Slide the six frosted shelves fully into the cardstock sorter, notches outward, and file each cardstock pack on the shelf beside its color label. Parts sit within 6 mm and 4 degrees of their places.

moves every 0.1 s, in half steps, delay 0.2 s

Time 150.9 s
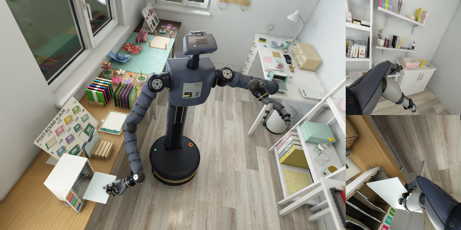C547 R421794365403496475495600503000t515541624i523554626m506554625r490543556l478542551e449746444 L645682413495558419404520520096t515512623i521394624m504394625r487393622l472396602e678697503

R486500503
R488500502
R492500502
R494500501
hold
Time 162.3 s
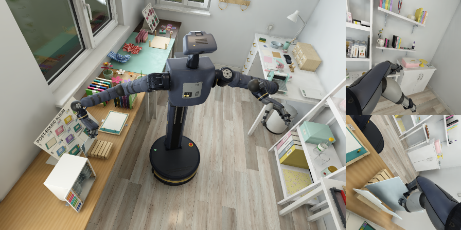C547 R383774444479590461597515482000t515540624i523553625m506554624r490543556l478541551e425732516 L645682413495558419404520520096t515512623i521394624m504394625r487393622l472396602e678697503

R587472455506498533500
R590482450507496535500
R589490444507498535500
R588500438505498536500
R587510434504498534500
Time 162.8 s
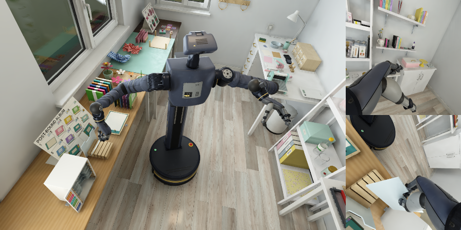C547 R404767433451581467587547485000t515540624i523553625m506554624r490543556l478541551e428733522 L645682414495558419404520520096t515512623i521394624m504394625r487393622l472396602e678697503

R582522429506498533500
R573530427506498533500
R559536427506500533500
R549542427506500531500
R537546428506500529500e499508380
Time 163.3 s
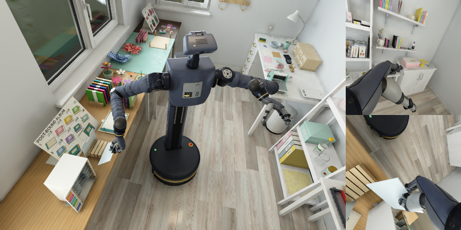C547 R426772412426560471565575490000t515540624i523553625m506554624r490543556l478541551e418730497 L645682413495558419404520520096t515512623i521394624m504394625r487393622l472396602e678697503

R529552427506498531500e526532393
R520556425506498531500e549550403
R513560420506500533500e565556412
R503562420506500533500e572554419
R497562419506498533500t501512495m500495498
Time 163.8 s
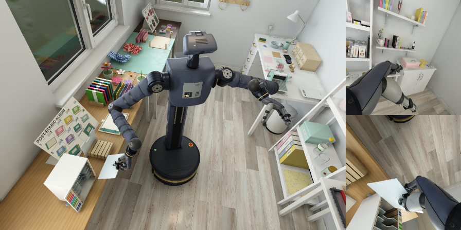C547 R432783394412539474542591494000t515540624i523553625m506553624r490543556l478541551e422736473 L645682413495558419404520520096t515512623i521394624m504394625r487393622l472396602e678697503

R487562423507496535500
R480560427507498535500
R476552437508498529500
R476542450507498523500
R477532466503498518500
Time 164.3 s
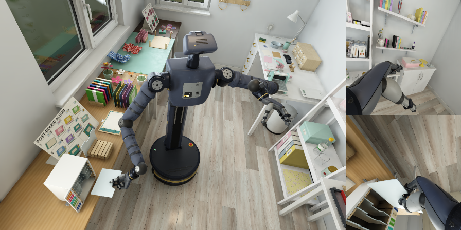C547 R428797373403509476509600499000t515540623i523553625m506553625r490543556l478541551e441746452 L645682413495558419404520520096t515512623i521394624m504394625r487393622l472396602e678697503

R482524481502498512500
R488516492503498506500
R491510498
R494506499
hold
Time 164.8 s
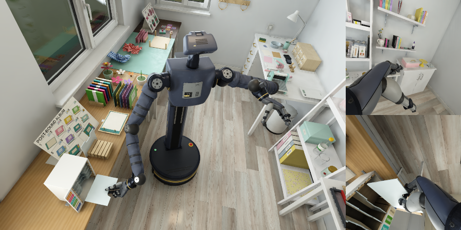C547 R422803365403497475496600502000t515540623i523553625m506553625r490543556l478541551e452747442 L645682413495558419404520520096t515512623i521394624m504394625r487393622l472396602e678697503

hold
hold
R493502503498502502500
R485502507496502503500
R487502505496502501500
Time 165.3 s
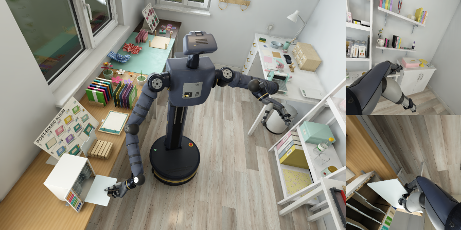C547 R422803365403497475496600502000t515540623i523553625m506553625r490543556l478541551e452747442 L645682413495558419404520520096t515512623i521394624m504394625r487393622l472396602e678697503

R490500502
R494500501
R494498503
hold
R498500500
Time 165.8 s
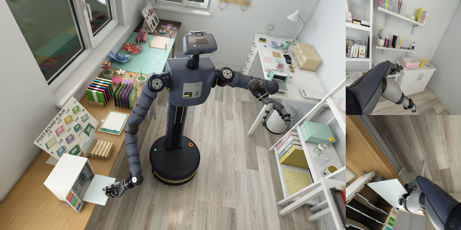C547 R419803366403496477496600500000t515540623i523553625m506553625r490543556l478541551e452747442 L645682413495558419404520520096t515512623i521394624m504394625r487393622l472396602e678697503

hold
hold
Rt500511496i499493498
R496498501
R492498502
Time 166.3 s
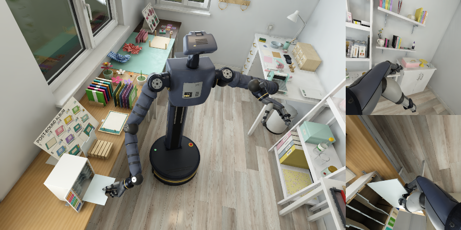C547 R418804366403496477496600500000t515540623i523553625m506553625r490543556l478541551e451747443 L645682413495558419404520520096t515512623i521394624m504394625r487393622l472396602e678697503

R488500502
R488500502
R488498502
R486498503
R484498503500500502500
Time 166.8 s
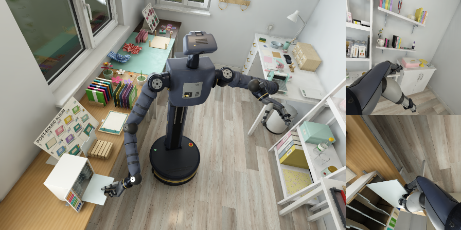C547 R416804366403496476496600500000t514540623i524553626m506553625r490543556l478541551e450747443 L645682413495558419404520520096t515512623i521394624m504394625r487393622l472396602e678697503

R500500500500500500500
hold
hold
hold
hold
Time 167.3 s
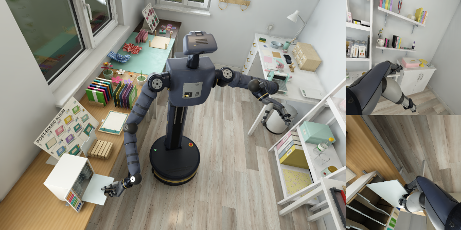C547 R416804367403496476496600500000t514540623i524553626m506553625r490543556l478541551e450747443 L645682413495558419404520520096t515512623i521394624m504394625r487393622l472396602e678697503

hold
R508498498500500502500
R520498496t502512496i499494497
R522500496
R514500497
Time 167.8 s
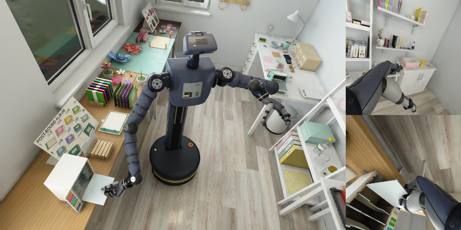C547 R417803366403495476495600500000t514539623i524553626m506553625r490543556l478541551e450747443 L645682413495558419404520521096t515512623i521394624m504394625r487393622l472396602e678697503

R508500500
hold
hold
hold
R500500500496496503500
